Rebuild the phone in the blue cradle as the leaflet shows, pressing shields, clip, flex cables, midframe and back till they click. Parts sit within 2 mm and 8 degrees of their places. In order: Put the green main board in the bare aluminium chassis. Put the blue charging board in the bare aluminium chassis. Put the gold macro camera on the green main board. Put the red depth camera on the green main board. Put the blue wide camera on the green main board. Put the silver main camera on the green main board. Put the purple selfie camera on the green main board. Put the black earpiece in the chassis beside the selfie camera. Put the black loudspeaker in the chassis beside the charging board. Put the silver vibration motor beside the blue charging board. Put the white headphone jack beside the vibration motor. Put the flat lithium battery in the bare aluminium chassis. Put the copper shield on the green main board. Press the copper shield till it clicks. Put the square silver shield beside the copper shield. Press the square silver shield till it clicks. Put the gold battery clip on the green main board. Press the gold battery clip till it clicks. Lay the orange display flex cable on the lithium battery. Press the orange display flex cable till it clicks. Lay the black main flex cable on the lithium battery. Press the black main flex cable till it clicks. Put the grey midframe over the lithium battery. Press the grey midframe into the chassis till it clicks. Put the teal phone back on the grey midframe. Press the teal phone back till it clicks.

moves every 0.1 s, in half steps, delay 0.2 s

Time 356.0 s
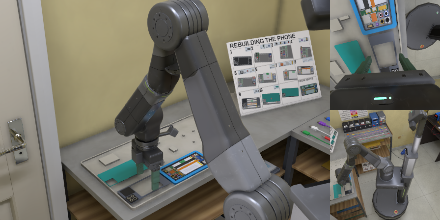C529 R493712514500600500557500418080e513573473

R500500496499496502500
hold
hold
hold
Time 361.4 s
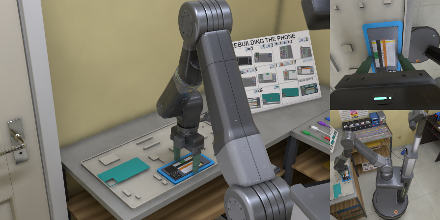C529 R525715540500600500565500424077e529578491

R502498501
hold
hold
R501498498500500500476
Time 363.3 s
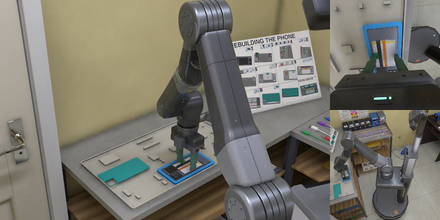C529 R525716541500600500564500423053e529578492

hold
hold
R501532498
R501534498
R501536498
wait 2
R501516498
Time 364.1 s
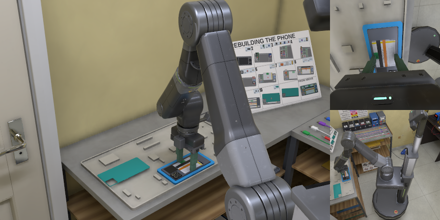C529 R525716541500600501564501424053e529579492

R501500498
R501492498
R499488497
R487484495
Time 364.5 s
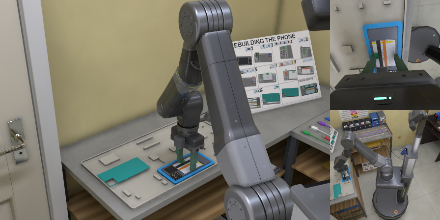C529 R525715541500600500564500423053e529578492

R471482493500500500530
R442484488
R416490485
R402494482
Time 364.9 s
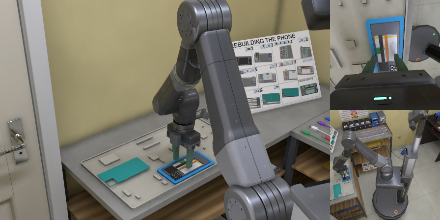C529 R520712540500600500564500423053e528577489

R400496483
R400498483
R400500483
R401502483
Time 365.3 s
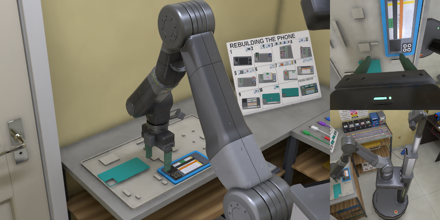C529 R496711536501600500564499423083e515578484

R410506484
R434508487
R461508491
R482504495
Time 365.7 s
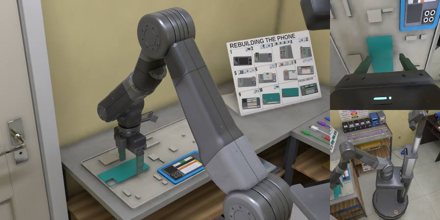C529 R478712533501600500564499423083e507581481

hold
hold
hold
hold
hold
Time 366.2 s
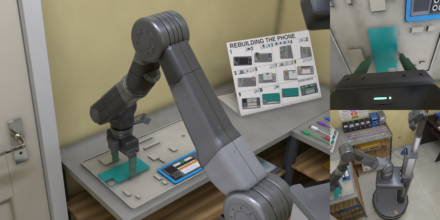C529 R474713532500600500564500423083e504583481

hold
R504500500
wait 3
R501506498
R500512500
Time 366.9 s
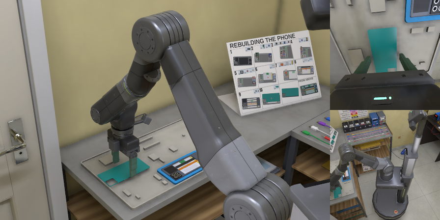C529 R474713532500600500564500423083e504583481

R502512501502500501500
R503508499
hold
hold
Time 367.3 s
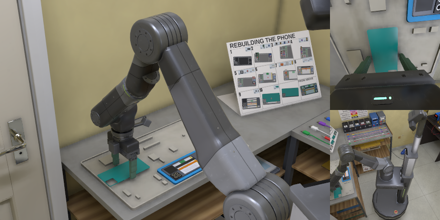C529 R474716532500600500564500423083e503585482

R503498499500500500489
hold
hold
hold
hold
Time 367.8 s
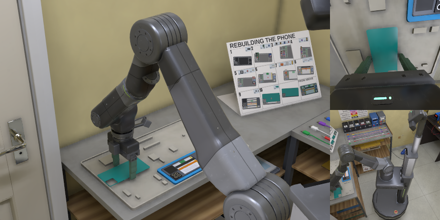C529 R474716532500600500564500423074e503585482

hold
R500494500
R504488500
R515482501500500500497
R527480502
R523488502
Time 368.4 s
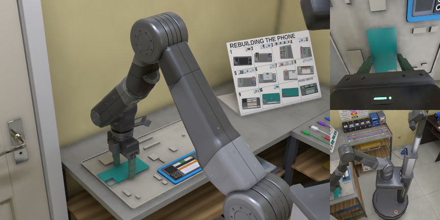C529 R474715532500600500564500423072e503584481

hold
hold
R494500498500500500514
R487502495
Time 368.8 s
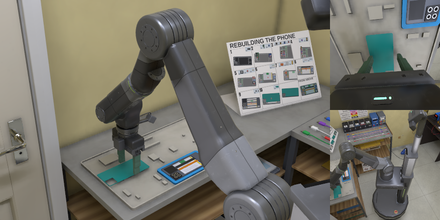C529 R478712533500600500564500423069e506582481

R484502496
R484502496
hold
R499500497
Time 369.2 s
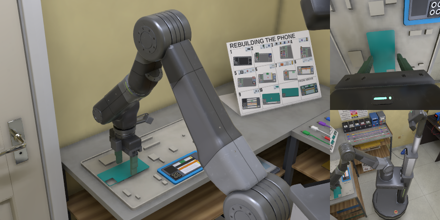C529 R475713533500600500564500423080e504583481

hold
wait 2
R500500500
R498502499
R498506499
